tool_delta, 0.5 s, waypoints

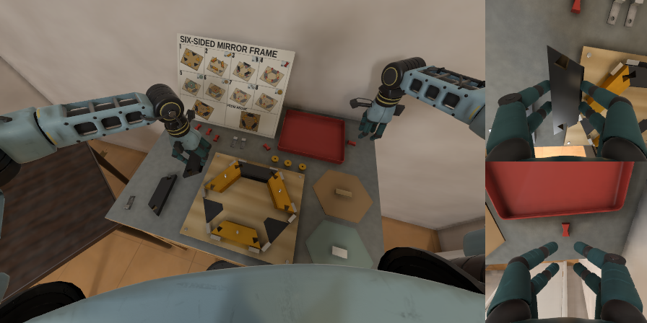R 442 510 438, 13 99 -5, 35 0 94, 22, tips 19 -19 131, 19 19 131, -19 19 131, -19 -19 131. L -152 510 333, 11 99 0, 98 -11 -16, 38, tips 19 26 130, 19 -27 130, -19 -27 131, -19 27 131. Base. Head -5 58. Camera 588, 0 85 53, 100 0 0

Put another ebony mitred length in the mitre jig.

R500500500500501500499t500501500i500500500m500500500r500500500 L381574508499503461485t500487497i500521494m500521494r500480494 B500500501
